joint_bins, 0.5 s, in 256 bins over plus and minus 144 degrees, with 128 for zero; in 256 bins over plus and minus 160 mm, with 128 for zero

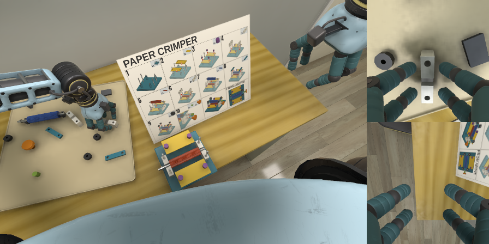R joints 101 91 -76 130 106 -109 28, 323 -342 305, 0 0 -100, 97 24 0, 40, tips 19 -28 131, 19 28 131, -19 28 131, -19 -28 132. L joints 90 43 -117 99 -95 63 34, 458 190 36, 0 0 -100, 92 -40 0, 26, tips 19 21 131, 19 -22 131, -19 -21 131, -19 22 131. Torso joints 762. Base. Head -13 63. Camera 115 -15 602, 44 -10 -89, -22 -98 0

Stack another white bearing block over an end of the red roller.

128 128 128 128 128 128 128 90 128 128 128 128 128 128 128 128 128 128 128 128 128 128 128 128 128 128 128 21 128 124 128 128 131 128 128 131 128 128 124 128 128 128 128 128 128 128
